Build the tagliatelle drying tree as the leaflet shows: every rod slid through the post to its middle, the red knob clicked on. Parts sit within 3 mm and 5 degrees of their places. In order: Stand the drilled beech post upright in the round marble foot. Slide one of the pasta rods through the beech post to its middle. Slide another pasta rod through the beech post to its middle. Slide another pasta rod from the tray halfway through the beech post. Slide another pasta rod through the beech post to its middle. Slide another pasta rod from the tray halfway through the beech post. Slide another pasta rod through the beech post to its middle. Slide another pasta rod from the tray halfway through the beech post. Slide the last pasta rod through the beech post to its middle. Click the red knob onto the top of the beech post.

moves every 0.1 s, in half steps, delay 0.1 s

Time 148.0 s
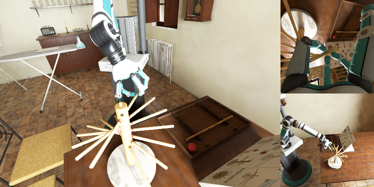C533 R495576365541590485585457471022t500481632i610464631m511516633r489516633l390464631e457477467

R492474513t500501499m499499499r501499499
R495470525t500503498i498500502m498497498r502497498l501500501
R506468542t500501500i501500500m499499500r501499500l499500499
R519466559t500502499i498501502m499498499r501498499l502501502
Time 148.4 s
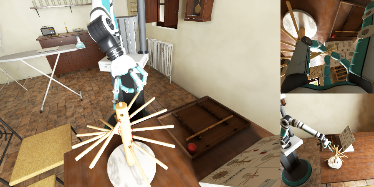C533 R494571369541590485585457471019t500483631i612464630m510514632r490514632l388464630e456474473

R543468565500504500500t500499502i501500499m501501501r499501501l499500499
R573474560500510500500
R599486545502516499500t500499501i504499496
R613496531502520499500
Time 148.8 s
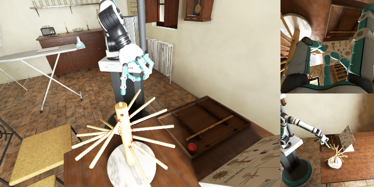C533 R506565381540590482584457466020t500482633i610464632m511514632r490514632l388464630e458470484

R618502523500522500500
R618506521499522498500
R614518521501522497500
R609536520501522497500
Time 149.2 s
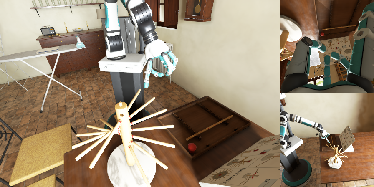C533 R529566385537590477578457455020t500482632i611465631m511515632r489515633l388464629e463471484

R605552518499520498500
R599564517499518498500
R595570517499518498500
R592572517499518498500
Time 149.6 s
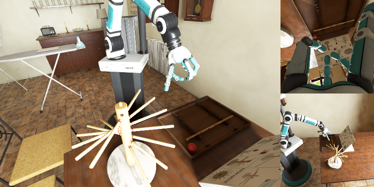C533 R555579389533590472569457442020t500482632i611465631m511515632r489515633l388464629e478477477

R592572517499518498500
R592572517499518498500
R592572517499518498500
R592574517499518498500
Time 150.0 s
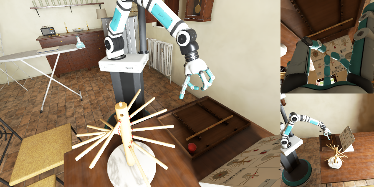C533 R575595392529590467560456433020t500482632i611465631m511515632r489515633l388464629e494488471

R592574517498518497500
R591574515498518497500
R590574513499518498500
R588574514499518498500
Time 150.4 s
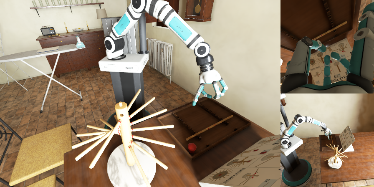C533 R596611395525589463550455426020t500482632i611465631m511515632r489515633l388464629e510504468

R580568513499516498500
R567558511499514498500
R551548505499510498500
R535542499499506498500
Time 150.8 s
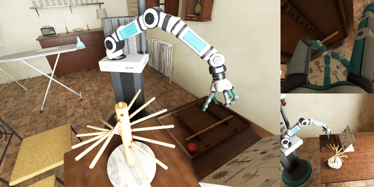C533 R612626397520589460542455421020t500482632i611465631m511515632r489515633l388464629e522522468

R523536495
R513530491
R505520492
R499508496500502500500
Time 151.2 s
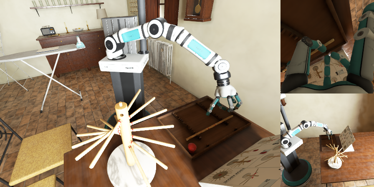C533 R617633396520589459540455420020t500482632i611465631m511515632r489515633l388464629e525532467

hold
hold
hold
hold
R501508497
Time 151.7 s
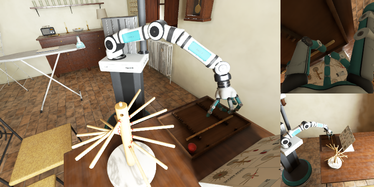C533 R617634396520589459539455420020t500482632i611465631m511515632r489515633l388464629e525532467

R502518492499500498500
R502524489
R503518491
R501518494
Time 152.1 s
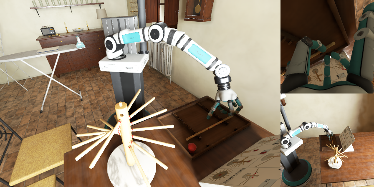C533 R618638393520589459539455420020t500482632i611465631m511515632r489515633l388464629e526538465

R503514493
R501514494
R501510497
R499504498
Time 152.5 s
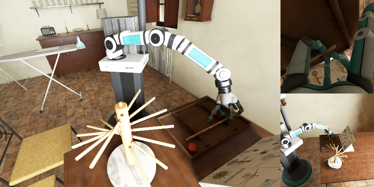C533 R619642392520589459539455420020t500482632i611465631m511515632r489515633l388464629e526542465

hold
hold
Rt500502500i502499498m499499500r501499500
Rt500505500m497496500r503496500
hold
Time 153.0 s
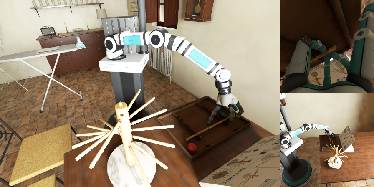C533 R619642392520589459539454420019t500483632i611464631m511514632r490514633l388464629e526543464

Rt500505500m497496500r503496500
Rt500505500m497496500r503496500
Rt500503500m497496500r503496500
Rt500501500m500499500r500499500
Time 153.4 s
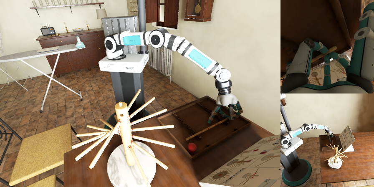C533 R619642392520589459539454420009t500488633i611464631m507510633r493510633l388464629e526543464

Rt500507494i500500499m496495495r504495495l502500502
Rt500513488i497501502m493491489r507490489l504501504
Rt500517484i495501505m490487486r510487486l506502505
Rt500516486i495501504l506502505
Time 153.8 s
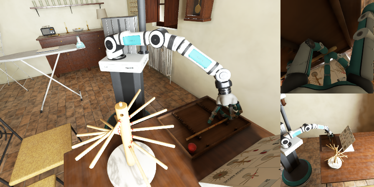C533 R619642392520589459539454420007t500489632i607465634m507510633r493509633l390464631e526543464

R498488504i496501503l506502505
R496480505t500515487i495502504r509486486l506502505
R495470508i495502504m491486486l506502505
R495464508l506502504
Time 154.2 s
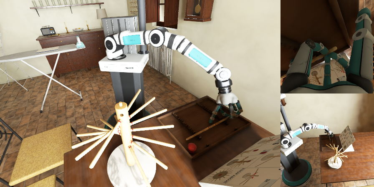C533 R619640392520589459539454420006t500490631i602467638m506510632r494510633l396467637e526539465

R496454505i498500501l506502504
R497450502
R497452502t500515488l505502503
R497462502
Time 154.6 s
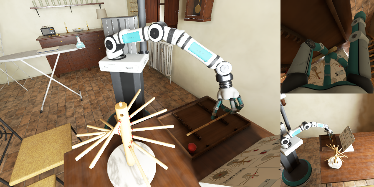C533 R618630393520589459539454420006t500490631i597468642m506510632r494510633l402469641e525532466

R497478502
Rl503501502
hold
hold
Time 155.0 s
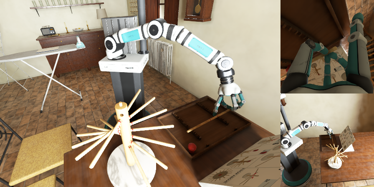C533 R618627393520589459539454420006t500490632i596468643m506510633r494510633l406470643e524530466

R488484508500498500500
R475468514500494500500m492485486r509485485l500499499
R464448521500492500500
R455440527501492502500
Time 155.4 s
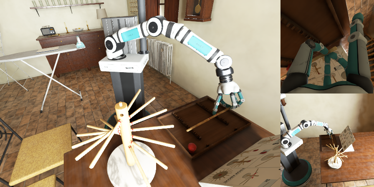C533 R615623395521589460541454421006t500490632i596468643m506510633r494510633l408470644e521520467

R446428530502490503500t500514488l503501501
R440422532502490503500
R438418533502488503500
R436418534502488503500
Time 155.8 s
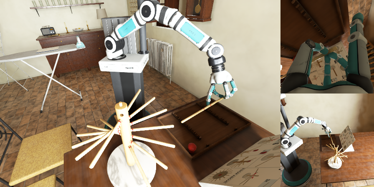C533 R604607401523589462548455424006t500490631i596468643m506510633r494510633l410470644e510500473

R434420534502488503500
R431422533502488503500
R429424530502486503500
R426426529502486503500
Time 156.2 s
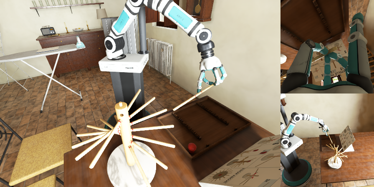C533 R590591408526590465555457429006t500490631i596468643m506510633r494510633l411471645e495484480

R422428527502486503500
R418430525502486503500
R414436522502484503500
R413442521502484503500
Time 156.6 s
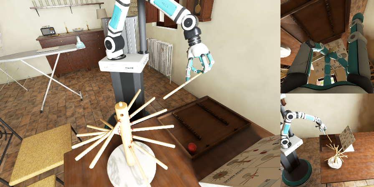C533 R573576414528591469564458435006t500490631i596468643m506510633r494510633l411471645e478473488

R407452518502482503500
R401464512502480503500
R395480507502478503500
R392490503502478503500t500514489m492485485r508484484
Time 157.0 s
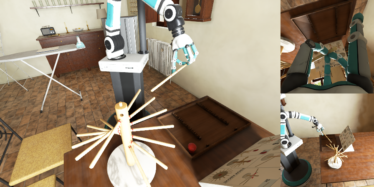C533 R553567417531592474573460444006t500490631i596468643m506510633r494510633l411471645e463468497

R392496503502478503500
R392498503503476505500
R393500505502474506500
R393500508502472506500
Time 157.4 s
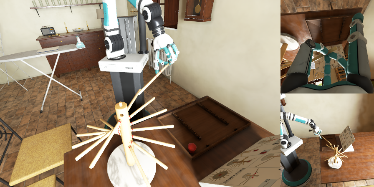C533 R533567418533592480581462456006t500490631i596468643m506510632r494510633l411471645e455467504

R393500512502470506500
R393498515502470506500
R393498519502468506500
R395498518502468506500
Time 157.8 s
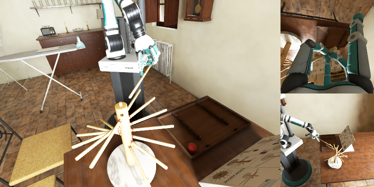C533 R510567420533594488590465474006t500490631i596468643m506510632r494510633l411471645e449466512

R397500514502468506500t500513490m492484485
R401502509502470506500
R414504504499474506500
R430506498499478506500
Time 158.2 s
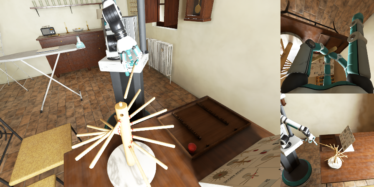C533 R486567424532595497595468498006t500490631i596468643m506510632r494510633l411471645e449467517

R455514493501486504500
R478518488
R492512491
R498504497
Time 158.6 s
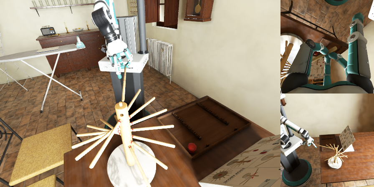C533 R478570422530595500595470506006t500490631i596468643m506510632r494510633l411471645e450467513

hold
hold
hold
R497498499
R497498495
